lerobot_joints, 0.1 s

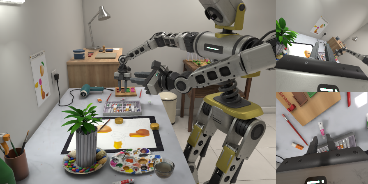R joints 67 88 -97 72 -75 60 -74, 326 -600 75, 6 8 -99, -79 61 0, 29. L joints 110 45 -128 115 -77 -22 -160, 492 16 342, 48 -87 -9, -75 -47 47, 22. Torso joints 424. Base. Camera 812 762 572, -38 -86 -34, -91 40 0
{"right_j1.pos": 67.4, "right_j2.pos": 88.3, "right_j3.pos": -96.5, "right_j4.pos": 72.3, "right_j5.pos": -74.6, "right_j6.pos": 60.3, "right_j7.pos": -73.8, "right_grip.pos": 27, "left_j1.pos": 110.0, "left_j2.pos": 44.6, "left_j3.pos": -128.1, "left_j4.pos": 114.8, "left_j5.pos": -77.1, "left_j6.pos": -22.0, "left_j7.pos": -159.9, "left_grip.pos": 20, "t1.pos": 424.3, "forward.pos": 0.0, "left.pos": 0.0, "turn_left.pos": 0.0}

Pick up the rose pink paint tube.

{"right_j1.pos": 64.7, "right_j2.pos": 85.7, "right_j3.pos": -97.9, "right_j4.pos": 70.6, "right_j5.pos": -73.3, "right_j6.pos": 56.3, "right_j7.pos": -74.1, "right_grip.pos": 24, "left_j1.pos": 110.0, "left_j2.pos": 44.6, "left_j3.pos": -128.1, "left_j4.pos": 114.8, "left_j5.pos": -77.1, "left_j6.pos": -22.0, "left_j7.pos": -159.9, "left_grip.pos": 20, "t1.pos": 424.3, "forward.pos": 0.0, "left.pos": 0.0, "turn_left.pos": 0.0}
